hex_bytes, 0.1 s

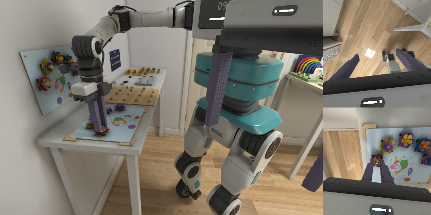R -208 310 467, 0 100 0, 27 0 96, 21. L 127 136 173, 0 100 0, -54 0 84, 128. Base. Camera 352, 1 45 89, 100 -2 0

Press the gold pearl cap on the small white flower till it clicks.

8088017D6800800800C7F800800800800800800000800800800
